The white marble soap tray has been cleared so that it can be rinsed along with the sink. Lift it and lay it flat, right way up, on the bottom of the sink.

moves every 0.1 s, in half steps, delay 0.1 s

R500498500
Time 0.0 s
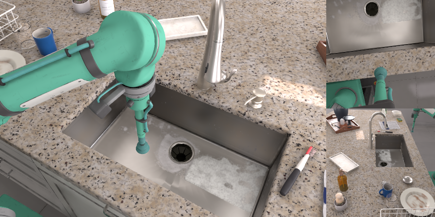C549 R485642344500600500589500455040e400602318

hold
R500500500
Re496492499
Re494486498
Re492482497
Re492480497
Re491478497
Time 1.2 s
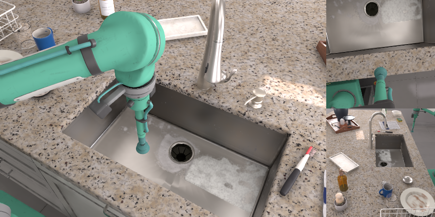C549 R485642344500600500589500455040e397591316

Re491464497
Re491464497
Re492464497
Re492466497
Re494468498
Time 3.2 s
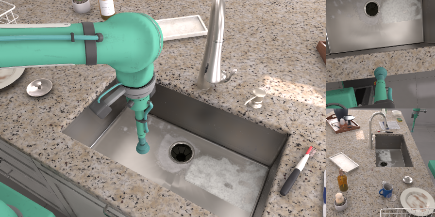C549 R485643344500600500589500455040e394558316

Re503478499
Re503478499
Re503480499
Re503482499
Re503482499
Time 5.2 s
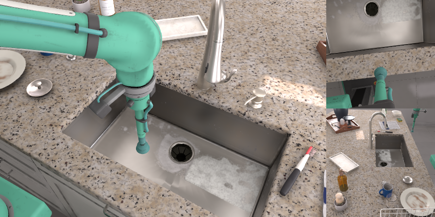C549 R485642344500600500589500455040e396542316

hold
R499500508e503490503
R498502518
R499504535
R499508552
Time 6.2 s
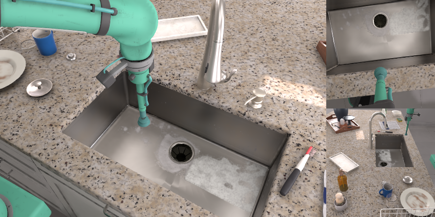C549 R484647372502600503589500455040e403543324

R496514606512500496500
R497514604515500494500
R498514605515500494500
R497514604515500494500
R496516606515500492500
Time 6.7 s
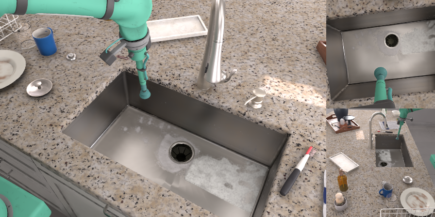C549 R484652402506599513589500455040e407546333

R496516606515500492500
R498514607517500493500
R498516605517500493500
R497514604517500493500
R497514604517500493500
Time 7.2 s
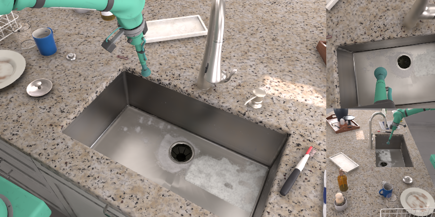C549 R483656431513596526589501455040e411551344

R497516604517500493500
R497516604515498492500
R496514606515498492500
R496514606515500492500
R497514604515500494500
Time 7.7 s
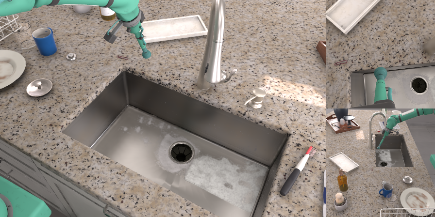C549 R481661460518591538589501455040e414559358

R498514605515500494500
R498514605513500494500
R496514606510500495500
R497514604510500495500
R498514601
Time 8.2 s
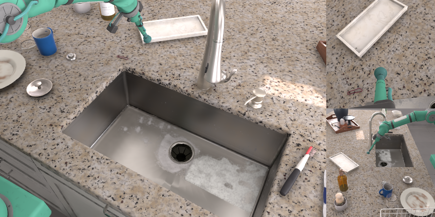C549 R481666490522586546589501455040e417573375

R495512595507500498500
R497516585
R497518573
R499522565
R500528557
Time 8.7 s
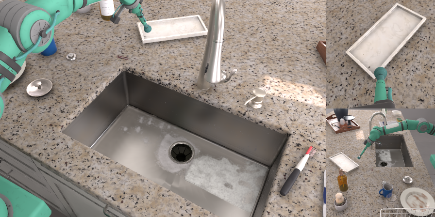C549 R480671512522585547589501455040e420593391

R498534550
R499534540
R499530529
R501522517
R501512511503500499500
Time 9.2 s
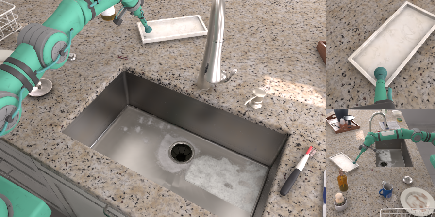C549 R479681522523585548589501455040e421612399

R499504504
hold
R501496498
hold
R501498498
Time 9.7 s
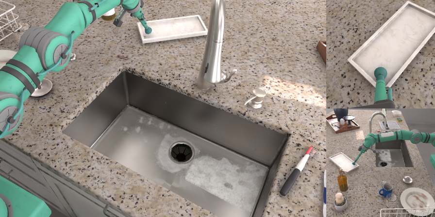C549 R479682523523585548589501455040e421613399

R501502498
R501512496
R500520494
R499524489
R493516483501498498500
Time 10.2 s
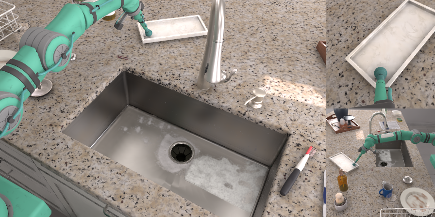C549 R480686522523585548589501455040e421612398

R489506477
R491498472500500500500
R500500468497502501500
R510502459493502502500
R519502449491500503500
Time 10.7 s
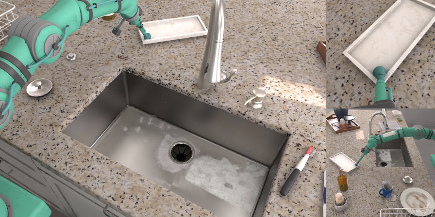C549 R479687515523585547589500455040e420601394

R528502436489500502500
R534500423487502502500
R532500416486502504500
R531502415485500506500
R527500414485500506500
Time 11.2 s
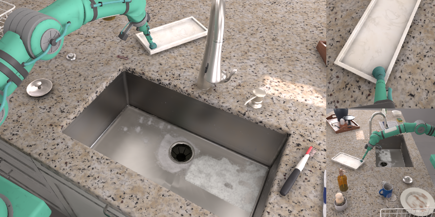C549 R487687496521591537589498455040e425593387

R525500413486500504500
R520500414486502504500
R519502413485502506500
R517500413487500506500
R513500411487500506500
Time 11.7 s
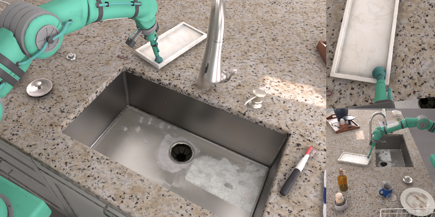C549 R493688473516595525589497455040e428585379

R510500413487500506500
R507502411487500506500
R505504411487502506500
R500506413487502506500
R500506426489500507500
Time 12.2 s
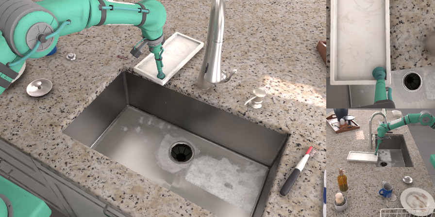C549 R495689450511598514589497455040e430577370

R497504440492500506500
R498500457494500504500
R496498473496500501500
R499494491
R501486504
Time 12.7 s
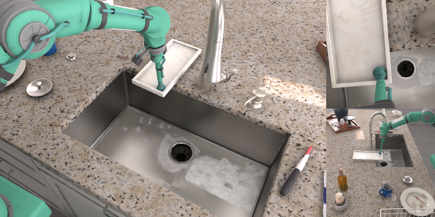C549 R495690440508599509589497455040e430575367

R505478523500500500500
R507472540
R509478560
R512484576502500501500
R514494577
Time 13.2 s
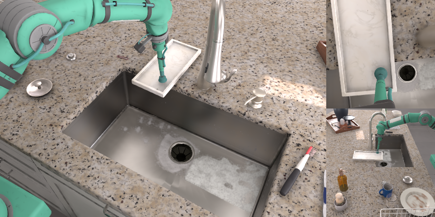C549 R497685453507599509589498455040e432583374

R514496572
R512498565
R511500556
R507500547
R506498532
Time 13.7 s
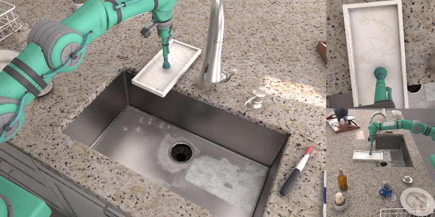C549 R500685470507599509589498455040e437603386

R503496516
R500496506502500501500
hold
R501498498
hold
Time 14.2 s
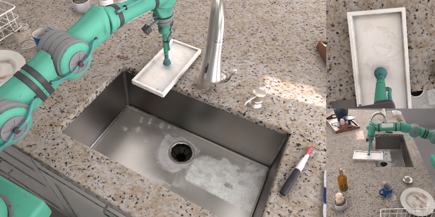C549 R500685472507599509589498455040e437608388

R501500498500500500460
R501504496
R501508496
R501508496
R499508496
R499508497
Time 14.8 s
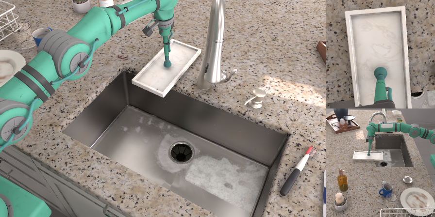C549 R501687472507599509589498455000e438608388

R500508500
R499510497
R499508497
R501496498
hold
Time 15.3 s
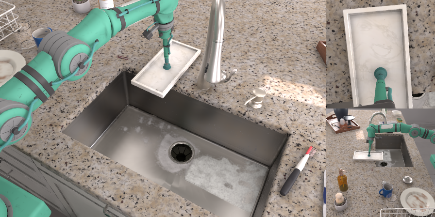C549 R500689471506599509589499455000e438609388

hold
hold
hold
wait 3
R503492503
R503490503
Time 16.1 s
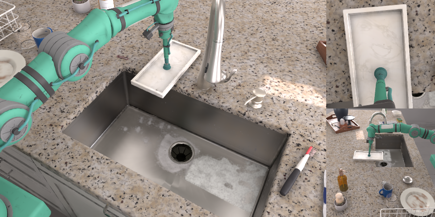C549 R500689471506599509589499455000e438609388

R501484503
R500476500
R500466500
R500458500
R499450497
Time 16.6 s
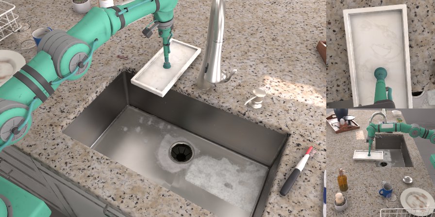C549 R500686471507599509589498455000e438608388

R496454494
R496462492
R496472492
R497476495
R497482497
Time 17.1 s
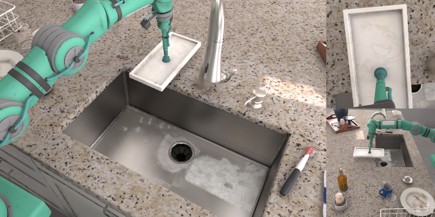C549 R499678470507599509589498455000e436602386

hold
R500488500
hold
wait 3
R502490501
hold
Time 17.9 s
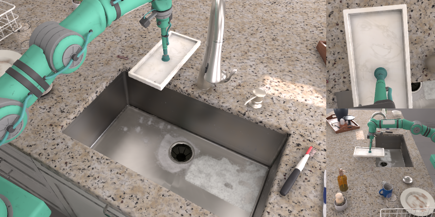C549 R499677470506599509589498455000e436602386

hold
hold
R495490496503504499500
R487490494501508498500
R480488489500512500500
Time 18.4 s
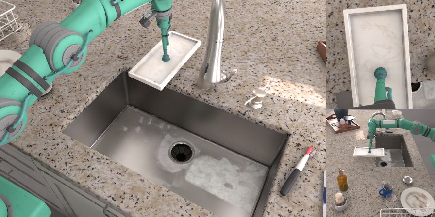C549 R498677469507599509588498453000e435598385

R475490487499516502500
R465490480499524502500
R456490473500530500500
R453488465500532500500
R455486459499534502500
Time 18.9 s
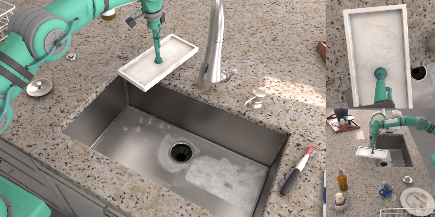C549 R489677464509599507575498434000e427584380

R456488456499536504500
R459488452499536502500
R464488450499536502500
R469488447499536502500
R474490445499536502500
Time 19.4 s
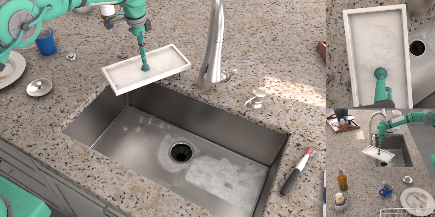C549 R478676451509600504548499412000e420571371

R475490443500536500500
R479488442500536500500
R482488441499536502500
R486490441499536502500
R491490440500536500500
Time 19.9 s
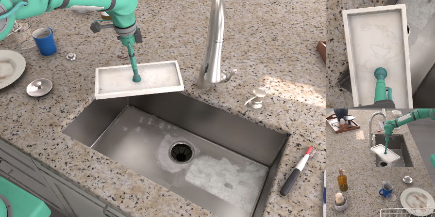C549 R472675435509600501514500401000e415562360

R491490438498536499500
R493488439498536499500
R494490437500534500500
R493494432500534500500
R493504422499534502500
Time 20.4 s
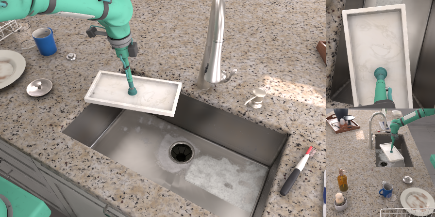C549 R470675418509600498479500402000e411555350

R491520415497532501500
R493544420498522499500
R494568435498510499500
R496586461498504499500
R498596480
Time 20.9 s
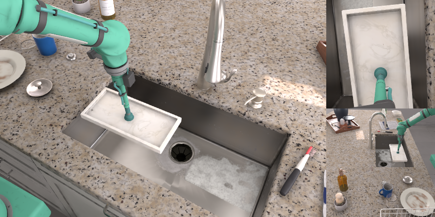C549 R468689398507600496459499409000e411556345

R498600493
R498602499
R499600502
R501600503
R501600503
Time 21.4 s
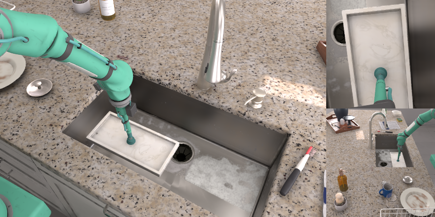C549 R468718396508600495458499409000e422570356

R499596502
R500586500
R500572500
R499554502
R499538502
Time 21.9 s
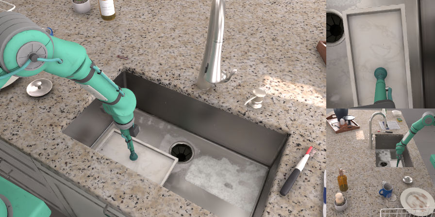C549 R468744396507600495458499409000e430586364

R499522502
R502510501
R500506500
R500506500
hold
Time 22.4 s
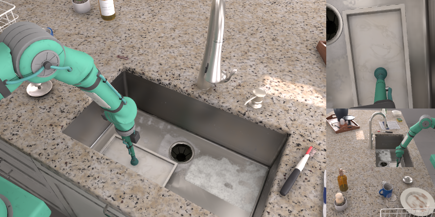C549 R468750396508600496458499409000e431590366

R500500500
hold
hold
R500508500498500499530
hold
hold
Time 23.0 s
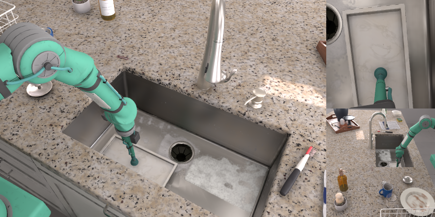C549 R468751396508600496458499409000e431590366

R500506500
hold
hold
hold
R499496497
R499490497
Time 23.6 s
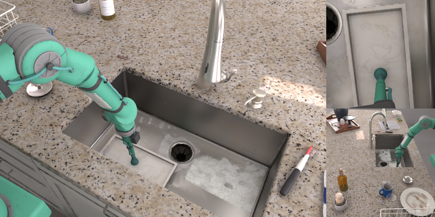C549 R469751397508600495458499409040e431590367

R499482497
R500466500
R500446500
R500428500
R500410500
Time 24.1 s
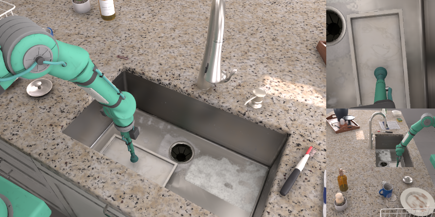C549 R468740397508600495459499409040e428582363

R500398500
R499392497499500502500
R499390497
R500390500
R500394500
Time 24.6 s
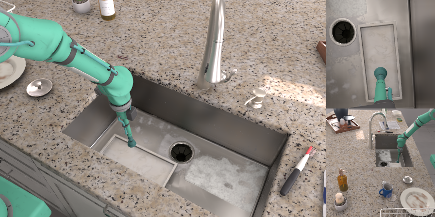C549 R468711397508600496459500409040e418564352

R500400500
R500416500
R500434500
R501454498
R501472498
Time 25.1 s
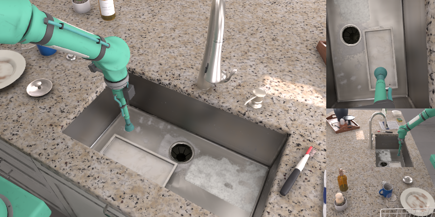C549 R468691397508600496459499409040e411556344

R500486500
R500494500
hold
hold
R500498500
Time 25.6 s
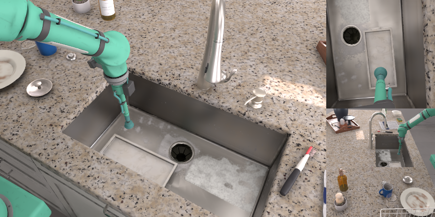C549 R468689397508600495459499409040e410555344

hold
hold
hold
hold
hold
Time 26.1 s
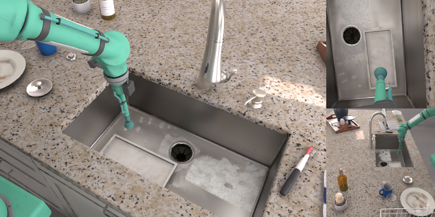C549 R468689397508600495459499409040e410555344

done
